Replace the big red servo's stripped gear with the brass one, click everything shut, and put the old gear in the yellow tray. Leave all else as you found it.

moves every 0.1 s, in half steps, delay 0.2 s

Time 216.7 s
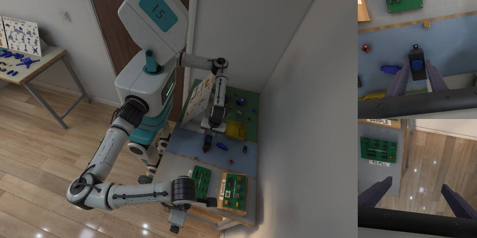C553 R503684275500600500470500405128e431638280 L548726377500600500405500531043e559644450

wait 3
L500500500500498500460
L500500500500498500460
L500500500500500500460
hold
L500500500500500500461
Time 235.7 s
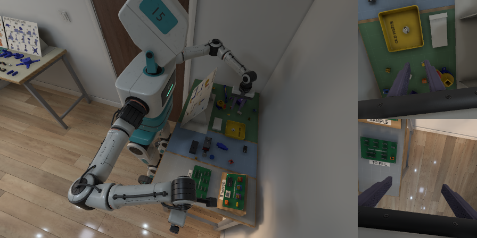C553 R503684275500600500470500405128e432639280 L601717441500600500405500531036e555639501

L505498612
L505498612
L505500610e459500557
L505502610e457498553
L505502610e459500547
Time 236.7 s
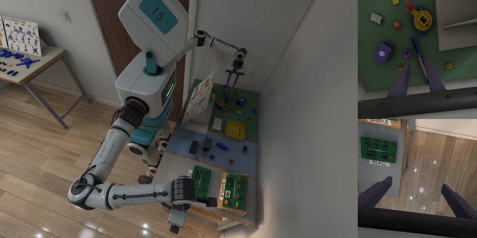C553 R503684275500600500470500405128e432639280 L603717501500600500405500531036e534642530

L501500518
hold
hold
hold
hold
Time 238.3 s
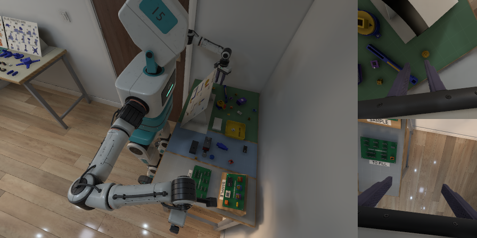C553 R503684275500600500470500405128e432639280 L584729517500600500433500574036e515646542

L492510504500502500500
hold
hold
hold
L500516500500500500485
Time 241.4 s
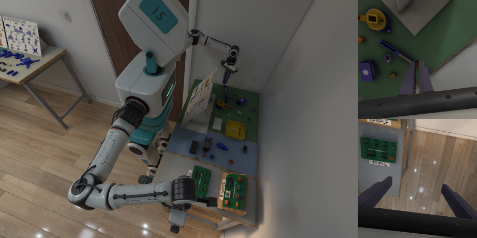C553 R503684275500600500470500405128e432639280 L598721511500600500439500579008e525644536

L500482404500472498500
L480490399500470498500e523486479
L472496397500472500500
L468498398498472500500
L466500398498472502500
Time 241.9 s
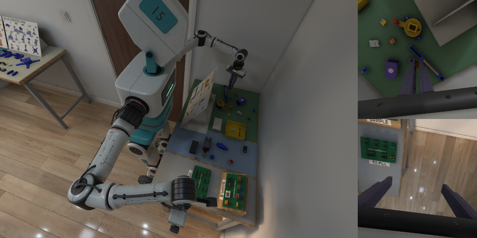C553 R503684275500600500470500405128e432639280 L601715487501600501424500565008e537641527

L466498400498472502500
L466498400500472502500
L466498400500472500500e533492456
L466500398498472500500e535486448
L464500400498480500500
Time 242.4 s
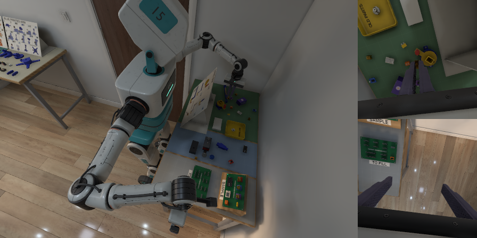C553 R503684275500600500470500405128e432639280 L592714459500600501409500543008e544639519

L462500400
L462500400500496500500
L460502402
L458504402498500500500e526496430
L458504402e523496422
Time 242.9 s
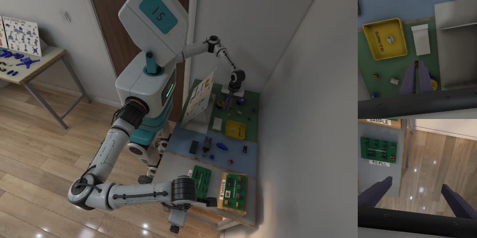C553 R503684275500600500470500405128e432639280 L582714432500600501405500531008e554637503

L458502402e519496421
L458502402e515498417
L458502402
L454504405
L445506411
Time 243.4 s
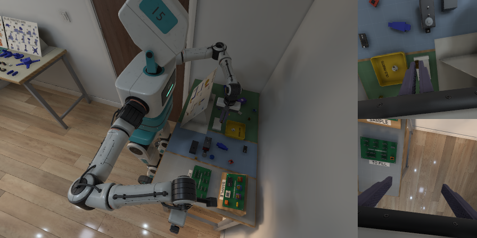C553 R503684275500600500470500405128e432639280 L571715405500600500405500531008e560637481

L435508422e495504424
L426510438e492498436
L427510456
L455506479
L486502495
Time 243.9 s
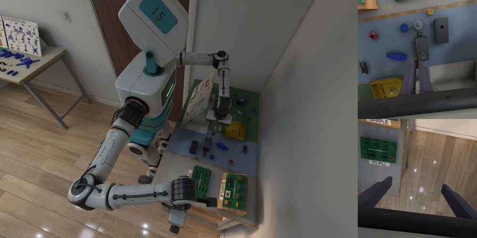C553 R503684275500600500470500405128e432639280 L554717384501600500405501531008e560638459

hold
hold
L500536500502500502500
L500566500504500504500
L500552500
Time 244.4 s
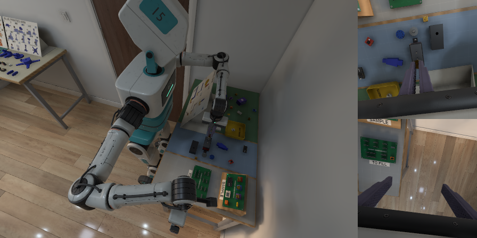C553 R503684275500600500470500405128e432639280 L550719382500600500405500531008e560638456

L500520498
L500508500
L500506500
L500504500
L500502500
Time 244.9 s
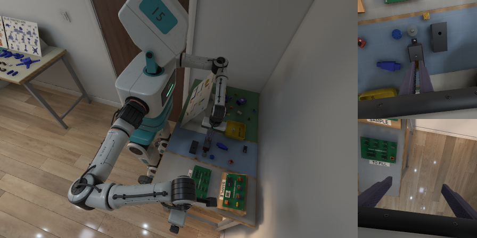C553 R503684275500600500470500405128e432639280 L550728382499600502405498531008e559644454

hold
hold
L500514500
L500528500
L500522500
L500508500
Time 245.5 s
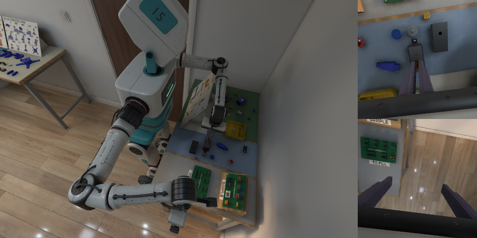C553 R503684275500600500470500405128e432639280 L550730382499600502405498531008e559645454

hold
hold
L500504500500500500513
hold
hold
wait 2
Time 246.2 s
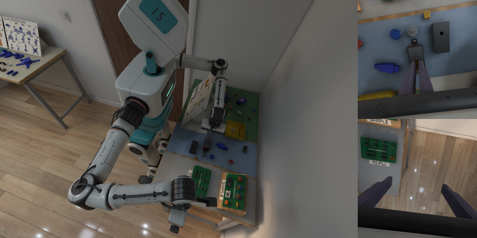C553 R503684275500600500470500405128e432640280 L550732382499600502405498531008e559646453

hold
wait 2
L497476486500500500515
L490458469e492472474
L480478441498500498500
L473512421
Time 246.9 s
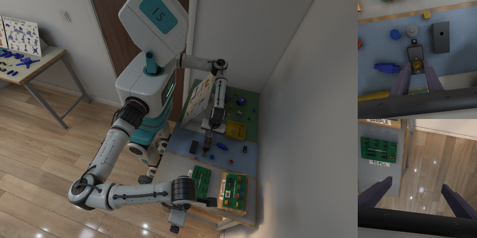C553 R503684275500600500470500405128e432639280 L550729380499600501405498531036e559644451

L473532419
L478532433498500498500
L488522463
L497508486
L500502498
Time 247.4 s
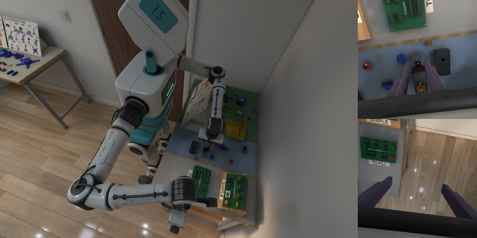C553 R503684275500600500470500405128e432639280 L543733362500600501405499531036e552649434

hold
L500502500500500500485
L500514500
L500528500
L500532500
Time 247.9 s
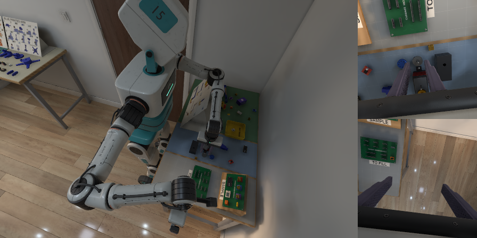C553 R503684275500600500470500405128e432639280 L543734361500600500405500531036e552650434

L500528500
L500518500
hold
hold
hold
